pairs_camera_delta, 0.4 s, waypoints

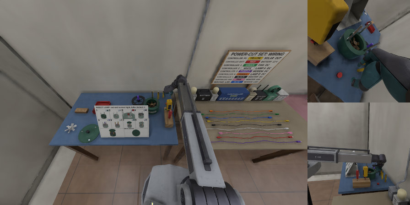R 140 -70 1042, 8 50 86, -99 11 3, 19, tips 15 21 122, 15 75 123, 7 36 87, -9 31 78, -18 32 70. Base. Camera 893, 0 -64 -77

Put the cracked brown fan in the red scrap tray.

position x=-40 y=-40 z=-71 rotation rx=-1.5 ry=-5.5 rz=-3.8 grip=+1 thumb thumb_x=+0 thumb_y=-1 thumb_z=+0 index index_x=+0 index_y=+0 index_z=+0 middle middle_x=+0 middle_y=+0 middle_z=+0 ring ring_x=+0 ring_y=+0 ring_z=-1 little little_x=+0 little_y=+0 little_z=+1 | base forward=-1 left=+1 turn_left=+0.0
